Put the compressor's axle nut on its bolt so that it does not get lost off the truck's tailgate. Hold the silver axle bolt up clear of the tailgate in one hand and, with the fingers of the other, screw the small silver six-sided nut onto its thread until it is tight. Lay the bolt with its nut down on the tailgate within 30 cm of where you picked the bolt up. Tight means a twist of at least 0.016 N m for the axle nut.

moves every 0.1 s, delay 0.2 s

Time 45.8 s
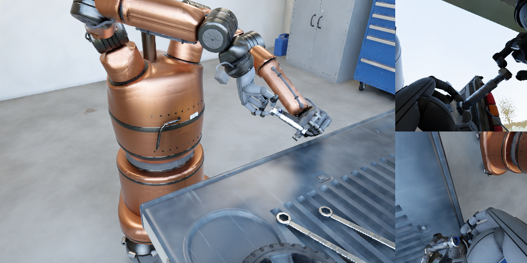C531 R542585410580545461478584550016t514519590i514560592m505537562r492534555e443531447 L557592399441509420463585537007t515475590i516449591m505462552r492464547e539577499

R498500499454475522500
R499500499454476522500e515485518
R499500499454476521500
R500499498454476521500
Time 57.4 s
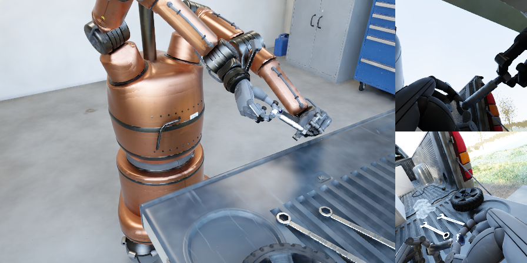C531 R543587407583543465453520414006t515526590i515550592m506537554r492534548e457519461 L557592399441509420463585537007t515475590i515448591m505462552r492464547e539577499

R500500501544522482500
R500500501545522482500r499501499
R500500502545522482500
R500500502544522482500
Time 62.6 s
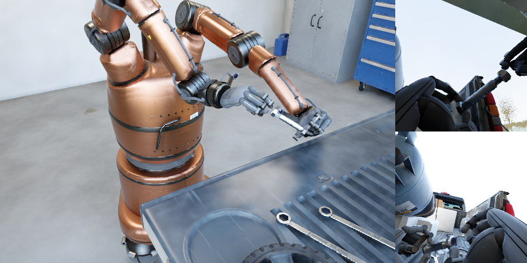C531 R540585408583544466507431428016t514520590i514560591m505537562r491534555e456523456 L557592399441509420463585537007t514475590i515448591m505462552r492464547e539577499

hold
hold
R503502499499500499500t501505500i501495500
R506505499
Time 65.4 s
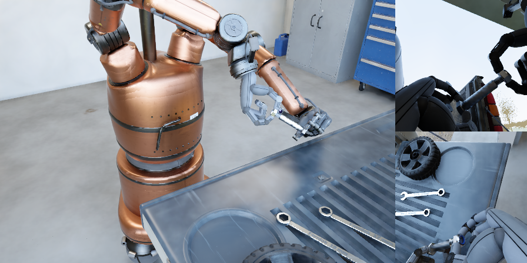C531 R544587408584542465448581473006t514525590i515551591m506538553r491536548e451523454 L557592399441509420463585537007t515475590i516448591m505462552r492464547e539577499

R500500501544522482500
R500499501544522482500
R500499501541520484500
R500499500527513489500
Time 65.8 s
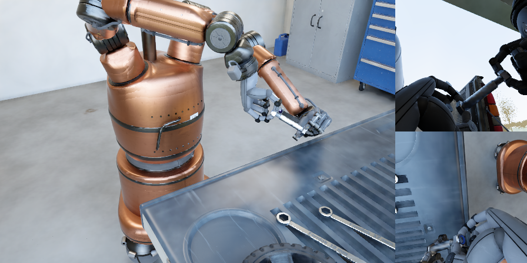C531 R544587408584542465470588537006t514525590i515551591m506538553r491536547e445534447 L557592399441509420463585537007t515475590i516448591m505462552r492464547e539577499

hold
hold
hold
hold
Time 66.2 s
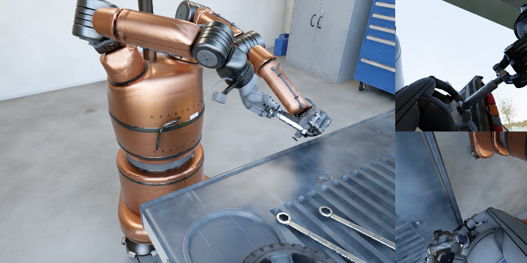C531 R544587408584542465495569572006t514525590i515551591m506538553r491536547e442542442 L557592399441509420463585537007t515475590i516448591m505462552r492464547e539577499

hold
R500500501
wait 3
Rt500503499i501496498
Rt500501500i500499500
Rt500498500i500502500
Rt499495500i499504500
Rt499493501i499508499m500499502r500499502
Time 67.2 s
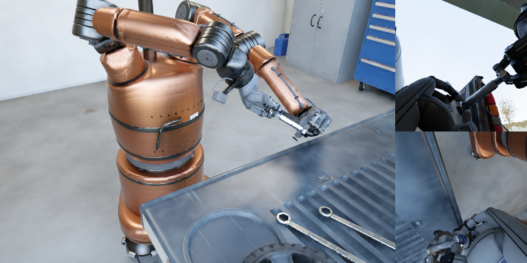C531 R544587408584542466494569572006t514525590i515551591m506538553r491536547e442542442 L557592399441509420463585537007t515475590i516448591m505462552r492464547e539577499

Rt499494500i499507500m500499506r500499504
Rt500498500m500498506r500499504
Ri500501501m500499506r500499505 Li500507497
Rm500500504r500499504
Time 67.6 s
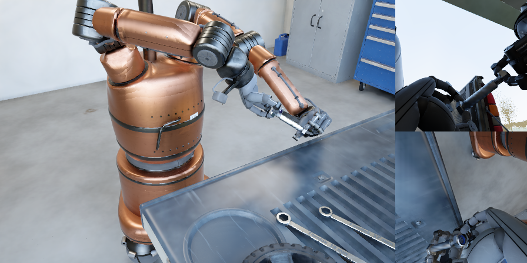C531 R544587408584542465495569572017t513518590i514559591m506537557r491535550e442542442 L557592399441509420463585537007t515475590i516448591m505462552r492464547e539577499

Rr500499504
R497499501495497502500t500501500
R493497503486493506500m500500501
R492496504473487511500
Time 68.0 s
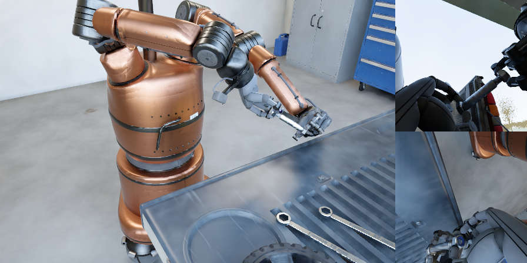C531 R544587408584542466494570571016t514519590i514559592m506536561r492534555e442542442 L557592399441509420463585537007t515475590i515448591m505462552r492464547e539577499

R493496504461481515500
R495497503455478518500
R496499501453477519500
R498499500453477519500
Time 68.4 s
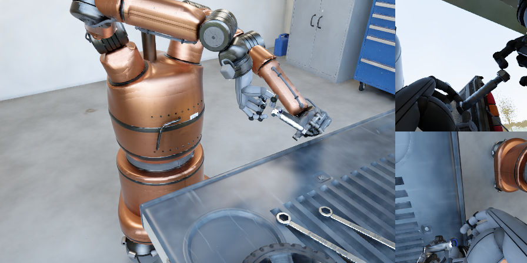C531 R541586409584542465472588539016t514520590i514559592m506536562r491534556e442532446 L557592399441509420463585537007t515475590i515448591m505462552r492464547e539577499

R499499499453477519500e514478519
R499499499453477519500
R499500498452477519500
R500498498452477519500
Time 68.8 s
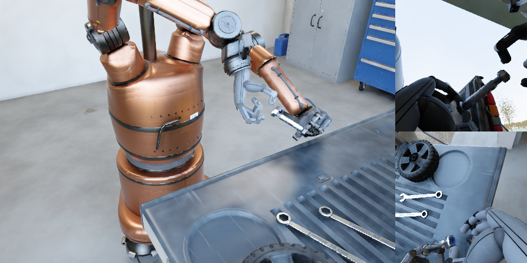C531 R540586409584542466446576463016t514520590i514559592m506536562r491534556e448520455 L557592399441509420463585537007t515475590i515448591m505462552r492464547e539577499

R501498499452476519500e509506499
R501497499452476518500
R500497499452476518500
R501497500452476518500
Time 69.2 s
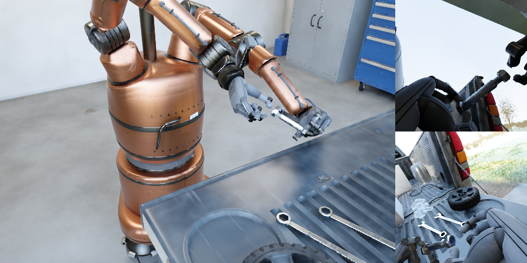C531 R540586409583543465460505409016t514520590i514559592m506536562r491534556e453519458 L557592399441509420463585537007t515475590i515448591m505462552r492464547e539577499

R502497500453476518500
R501498501464481514500
R500499501481490507500
hold
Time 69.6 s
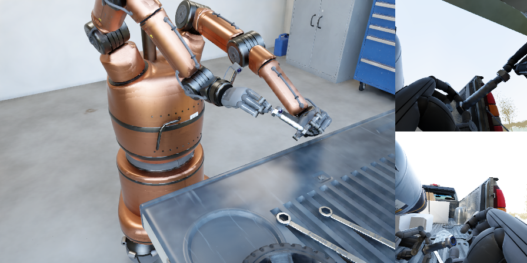C531 R540585408584542465495443418016t514520590i514559592m506536562r491534556e455523456 L557592399441509420463585537007t515475590i515448591m505462552r492464547e539577499

hold
hold
hold
hold
R500498500
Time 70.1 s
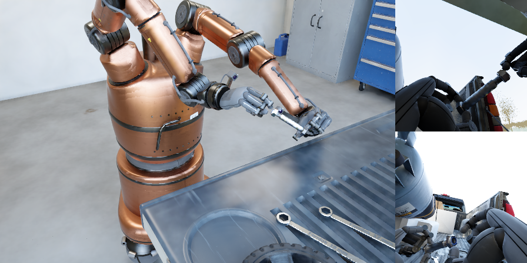C531 R540585408584542466506430428016t514520590i514559592m506536562r491534556e455525455 L557592399441509420463585537007t515475590i515448591m505462552r492464547e539577499

hold
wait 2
R504502499t501505500i501495500
R507504498500501501500
R509504497i501495500
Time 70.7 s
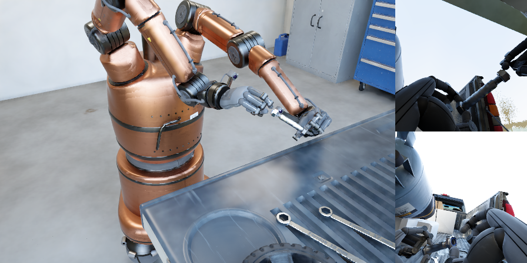C531 R540585408584542466505431428016t514520590i514559592m506536562r491534556e455524455 L557592399441509420463585537007t515475590i515448591m505462552r492464547e539577499

R507503498i500495500
R504501499t500501500i500495500
R501500500t500497500i500495500
R500500500t500499500i500499499
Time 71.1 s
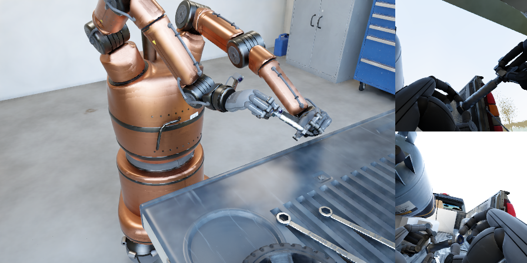C531 R544586407584543465505431428008t515524590i515553592m506536562r491534556e458527455 L557592399441509420463585537007t515475590i515448591m505462552r492464547e539577499

Rt500503499i500497498m500500498r500500498
Rt501508497i501496497m500500497
Ri501495497r500500497
Rt500507497i501493497m500500497
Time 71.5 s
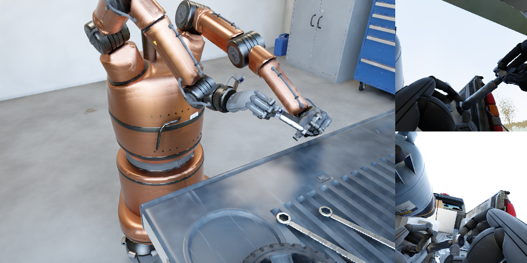C531 R544587407583543465505431428008t514523590i515550591m506536562r491534555e458527455 L557592399441509420463585537007t515475590i515448591m505462552r492464547e539577499

Rm500500497r500500498
R500499500503501498500r500500498
R500500500518509492500m500500497r500500498
R499501501535517486500r500500498
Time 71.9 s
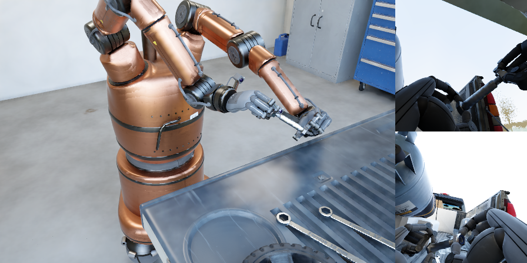C531 R544587407583543465505431428006t515525590i515551591m506536558r492534552e458527455 L557592399441509420463585537007t515475590i515448591m505462552r492464547e539577499

R500501502543521483500
R500501502545522483500t501506498m500500498r500501498
R500501502545522483500
R499500502545523482500
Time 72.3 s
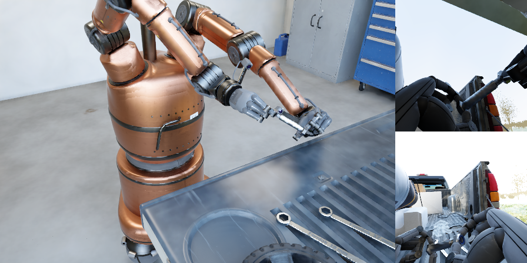C531 R544587407584542465478467408005t514526590i515551592m506536555r492534550e457524456 L557592399441509420463585537007t515475590i515448591m505462552r492464547e539577499

R499501502544523482500t501507498m500501499r500501498
R500501502545522483500
R500501501545522483500e488506491
R500500501545522482500
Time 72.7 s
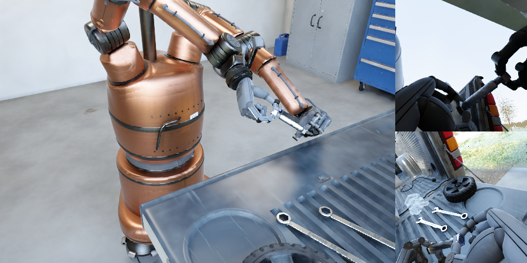C531 R544587407584542465451529418005t515526590i515550591m506536554r491535549e455521458 L557592399441509420463585537007t515475590i515448591m505462552r492464547e539577499

R499501502545522482500
R500500502544522483500
R500500502544521483500
R500499501545522482500
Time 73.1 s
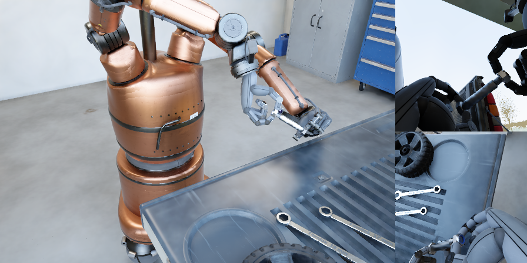C531 R544587408584542465450585482006t515526590i515550592m506537553r491535547e450525453 L557592399441509420463585537007t515475590i515448591m505462552r492464547e539577499

R500499501545522482500
R500499501542520483500
R500499500526512489500
hold
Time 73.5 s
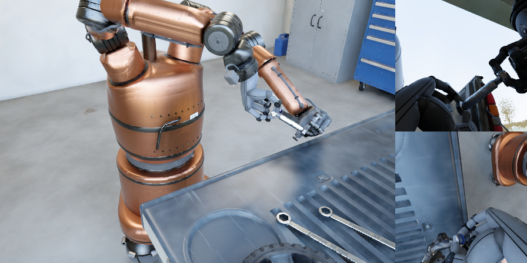C531 R544587408583542465480583553005t515526590i515550592m506537553r491535547e444537445 L557592399441509420463585537007t515475590i515448591m505462552r492464547e539577499

R500500502501500500500
hold
R500500501500500500500t500505498i501494498r500501500
Rt500502499i500498499r500501500
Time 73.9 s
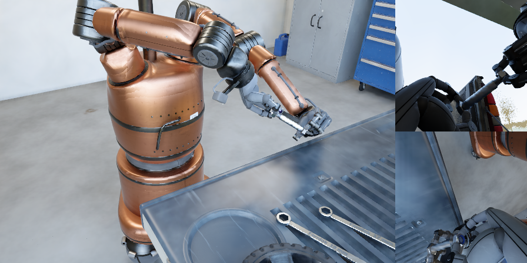C531 R544587408584542465495569572005t515526590i515550592m506537553r491535547e442542442 L557592399441509420463585537007t515475590i515448591m505462552r492464547e539577499

Rt500499500i500501500r500499500
R500499500t500497500i500503499r500499500
Rt500495500i500505499
Rt499492500i499509499m500499504r500499504
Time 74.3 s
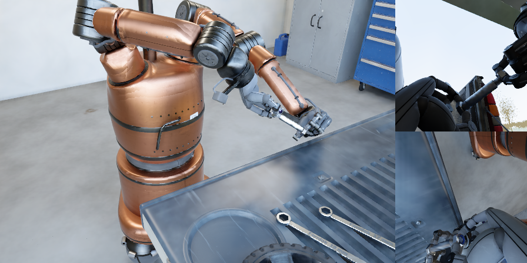C531 R544587408584542465495569572006t514525590i515551592m506537553r491536547e442542442 L557592399441509420463585537007t514475590i515448591m505462552r492464547e539577499

Rt499495500i499507500m500500505r500499505
Rt500499500i499503500m500500506r500500506
Rm500500505r500500505
Rm500500504
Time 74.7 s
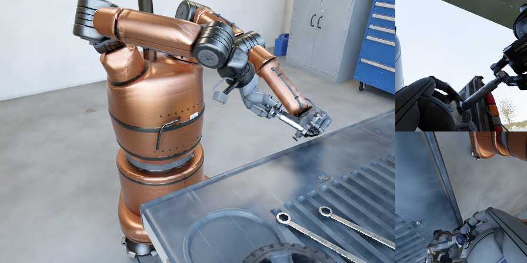C531 R544587408584542466494569572017t514518590i514559591m506537556r492534550e442542442 L557592399441509420463585537007t515475590i515448591m505462552r492464547e539577499

R499499501498499501500
R495498502490495504500
R492496504480490508500m499500501
R492496504467484513500 Li502508496
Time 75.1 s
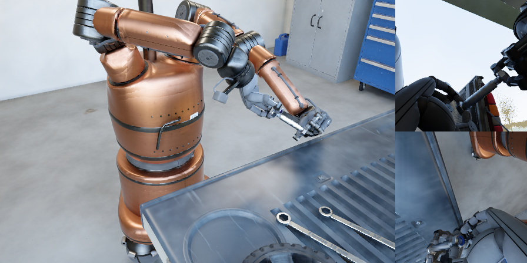C531 R544587408584543466494570571016t514519590i514559591m506537561r492534555e442542443 L557592399441509420463585537007t515475590i515448591m505462552r492464547e539577499

R493497503458479517500m500500501r500500501
R496498502453477519500
R498499500453477519500
R499500499453476519500
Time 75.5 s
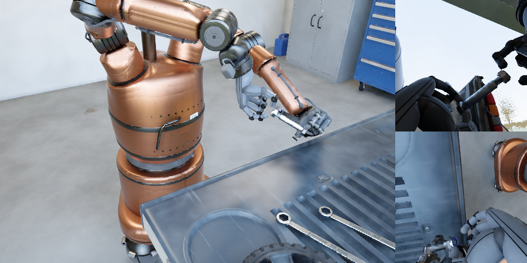C531 R541586409584542466467590530016t514519590i514559591m505537562r492534555e443530448 L557592399441509420463585537007t515475590i516448591m505462552r492464547e539577499

R499500499453476519500e514482518
R499499499452477519500
R499499498452477519500
R500498498452476519500e510502502
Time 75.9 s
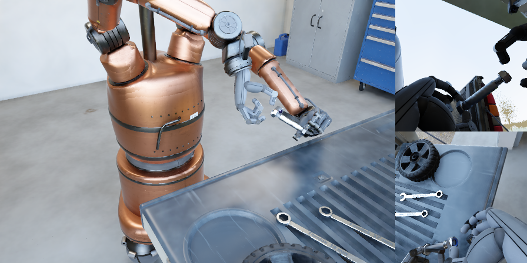C531 R540586409584543466446570454016t514519590i514559591m505537563r492534556e449519456 L557592399441509420463585537007t515475590i516448591m505462552r492464547e539577499

R501498499452476518500
R501497499452476518500
R502497500452476519500
R502497501453476518500
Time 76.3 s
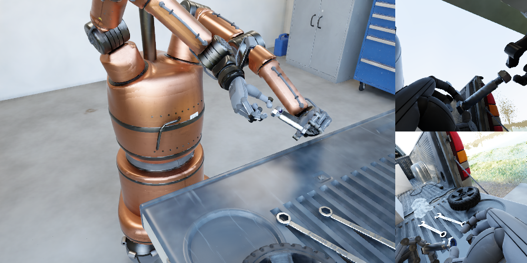C531 R540586408583543465460505409016t514519590i514559591m505537563r492534556e453519458 L557592399441509420463585537007t515475590i516448591m505462552r492464547e539577499

R501498501456477517500
R500499501472485511500
hold
hold
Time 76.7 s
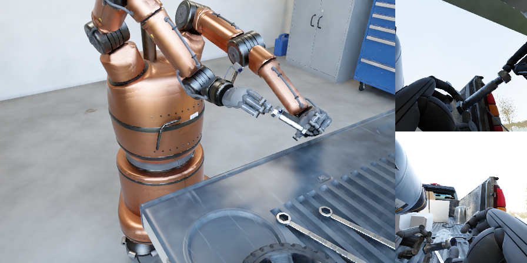C531 R541585408583543465500437422016t514519590i514559591m505537563r492534556e456524456 L557592399441509420463585537007t515475590i516448591m505462552r492464547e539577499

hold
R503501499499501498500t500505500i500495500
R507504498498501497500
R508504497
